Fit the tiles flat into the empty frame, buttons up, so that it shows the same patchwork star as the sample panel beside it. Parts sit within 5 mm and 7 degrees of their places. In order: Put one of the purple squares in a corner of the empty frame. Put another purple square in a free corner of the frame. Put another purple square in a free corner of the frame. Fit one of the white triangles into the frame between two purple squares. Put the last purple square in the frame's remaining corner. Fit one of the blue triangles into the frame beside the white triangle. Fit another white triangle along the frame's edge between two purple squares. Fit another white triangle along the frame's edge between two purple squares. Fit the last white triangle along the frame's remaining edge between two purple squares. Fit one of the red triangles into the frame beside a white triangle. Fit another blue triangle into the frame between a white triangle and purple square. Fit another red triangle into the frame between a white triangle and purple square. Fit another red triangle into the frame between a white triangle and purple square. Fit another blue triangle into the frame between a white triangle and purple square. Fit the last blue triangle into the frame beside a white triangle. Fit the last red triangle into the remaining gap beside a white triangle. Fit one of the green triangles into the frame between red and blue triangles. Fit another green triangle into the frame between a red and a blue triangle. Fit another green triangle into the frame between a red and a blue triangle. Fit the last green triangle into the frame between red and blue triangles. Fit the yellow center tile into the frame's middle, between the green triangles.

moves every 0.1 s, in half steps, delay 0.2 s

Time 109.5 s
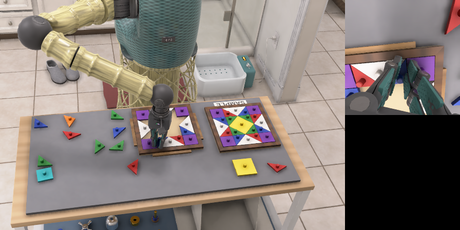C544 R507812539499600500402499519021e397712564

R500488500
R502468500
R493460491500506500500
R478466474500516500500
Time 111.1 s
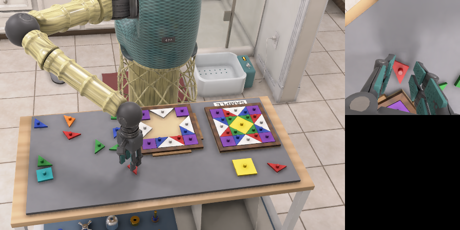C544 R481808507500600500421500562040e385714570

hold
R502510500500502500490
R502520500500502500487
R502528500
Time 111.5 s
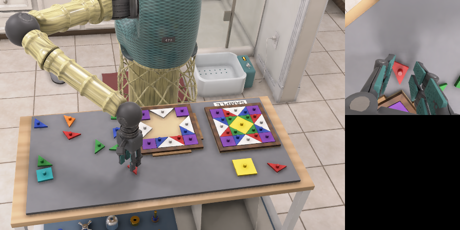C544 R481808507500600500422500562040e385714570

R502526500
R502518502
R502510502
hold
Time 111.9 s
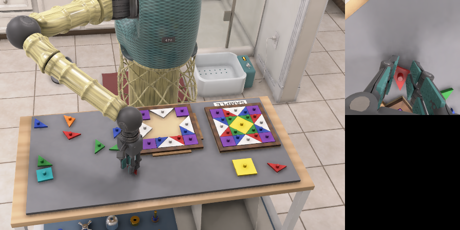C544 R482814507500600500422500562027e385716569

hold
R500498500500500500473
hold
hold
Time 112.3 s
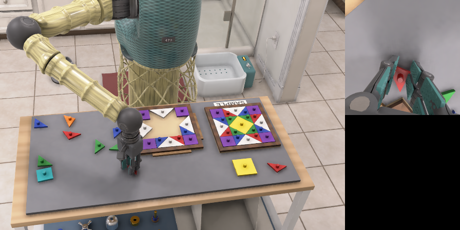C544 R482814507500600500422500562021e386716569

hold
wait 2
R502478500
R503456505500502500500
R517448523500508500500
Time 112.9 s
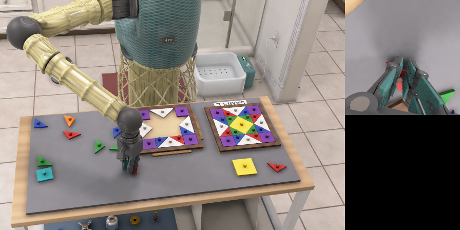C544 R482814507500600500422500562012e385716569

R531454547500516500500
R546466568500518502500e506478503
R554482581502520500500
R557492588502520500500
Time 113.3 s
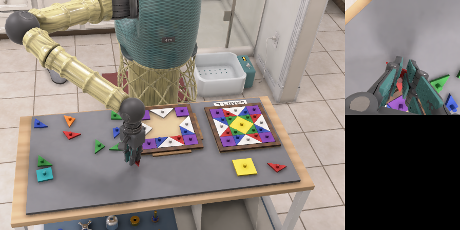C544 R486804514500600499427500568012e385710571

R559496590502520500500
R559500592500520500500
R559502590500520500500
R557500588502518498500
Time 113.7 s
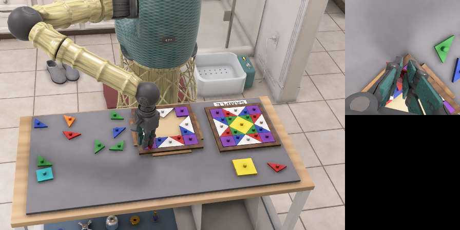C544 R498802533499600499438500578012e391706569

R559500588502518498500
R559500590502520498500
R559500590502520500500e554486480
R558504586500520500500
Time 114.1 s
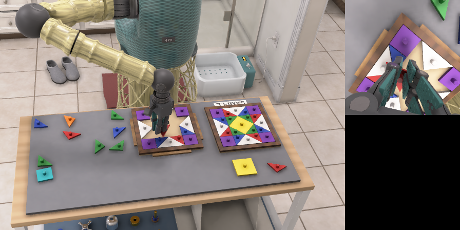C544 R511802552499600499450500586012e400701566

R553510579500520500500
R543516563502518498500
R531518549502514498500
R514512524500510498500
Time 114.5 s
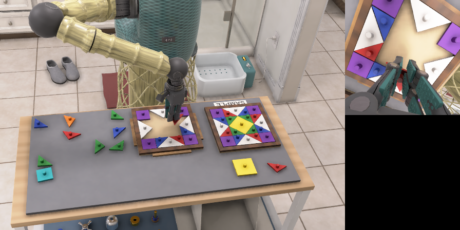C544 R522804570499600499463500593012e413698562

R505504509500504500500
hold
hold
R498514498
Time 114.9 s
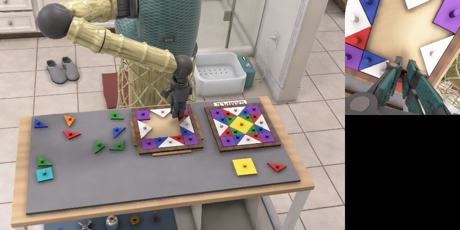C544 R525806575499600500468500595012e416698561

R498528498
R498530500
R500524500
R504514503
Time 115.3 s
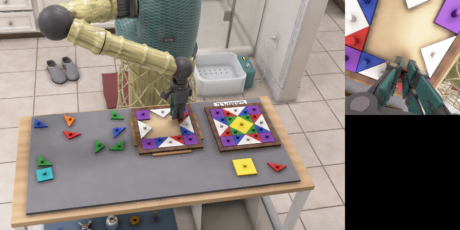C544 R525810574499600500468500595012e417700560

R508508503
R508504503
hold
hold
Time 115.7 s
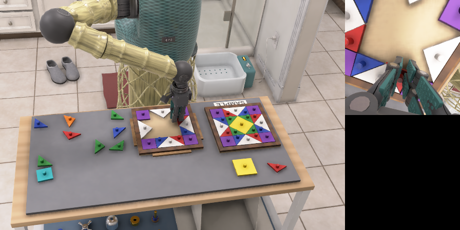C544 R526812574499600500468500595012e419701559

R502502502
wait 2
R502502500500500500510
R502502500500500500507
hold
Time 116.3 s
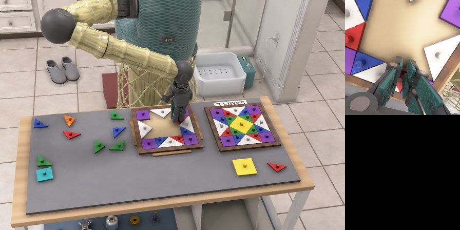C544 R526812575499600500468500595012e419701559

R500502502
R500498502
R500480502
R505462497500502500500
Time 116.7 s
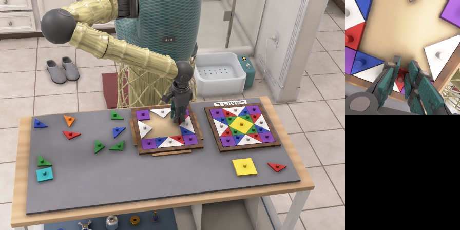C544 R526813575500600500468500595019e419701559

R524462486500514500500
R549474471500526500521e537492494
R576488455500534500500e563502483
R591494447500534500500
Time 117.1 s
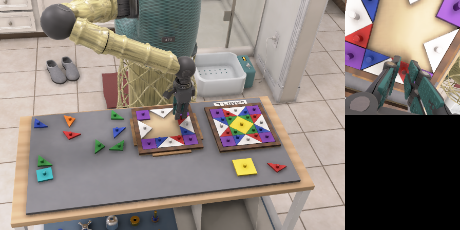C544 R531806572500600500478500598023e422698559

R598496444500534500500
R598500444500534500500
R598500444498534500500
R598500442498534500500
